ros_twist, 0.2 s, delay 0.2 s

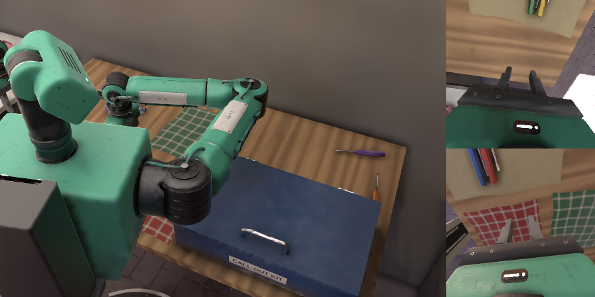R 432 34 123, 1 1 -100, 96 -27 1, 34. L 503 437 164, 0 0 -100, -96 27 0, 40. Base. Camera -495 -418 1041, 71 11 -69, 16 -99 1

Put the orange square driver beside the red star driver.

right_twist: {linear: {x: 0.052, y: -0.199, z: 0.040}, angular: {x: -0.01, y: -0.01, z: 0.00}}
right_gripper: {position: 0.038}
left_twist: {linear: {x: 0.000, y: 0.000, z: 0.000}, angular: {x: 0.00, y: 0.00, z: 0.00}}
left_gripper: {position: 0.040}
cmd_vel: {linear: {x: 0.000, y: 0.000}, angular: {z: 0.00}}
